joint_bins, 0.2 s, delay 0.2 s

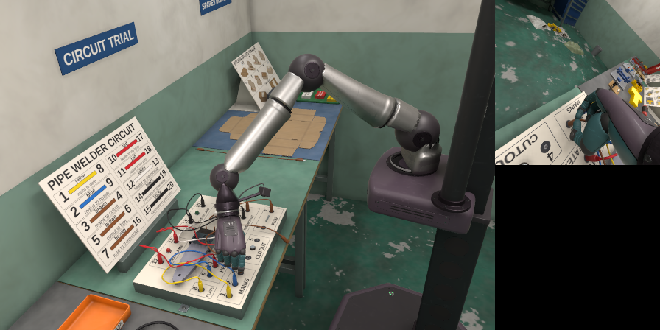R joints -25 60 30 77 17 45 -97, 383 459 846, 0 0 -100, -59 81 0, 0, tips 18 36 105, 19 53 107, 7 44 64, -10 40 58, -21 41 53. Torso joints 679. Base. Camera -59 1083 1591, 46 -73 -50, -86 -50 -7

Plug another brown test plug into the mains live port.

127 128 128 128 128 128 128 0 128 128 128 128 128 128 128 128 128 128 129 127 128 129 128 128 128 128 128
